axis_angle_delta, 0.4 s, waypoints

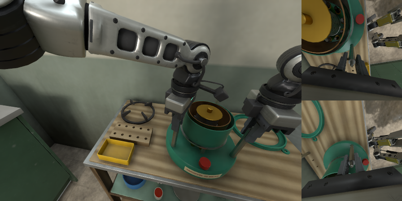R 293 -333 183, 0 0 -100, -93 37 0, 17. L 367 -142 185, 0 0 -100, -71 71 0, 26. Base. Camera 127 -15 458, 81 -14 -58, -17 -99 0

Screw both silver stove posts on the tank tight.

right position: 0.0 0.0 0.1; rotation: 0.00 0.00 -1.00 50.8; gripper: 1.0
left position: 0.0 0.0 0.1; rotation: 0.00 0.00 1.00 44.3
base: 0.0 0.0 0.0
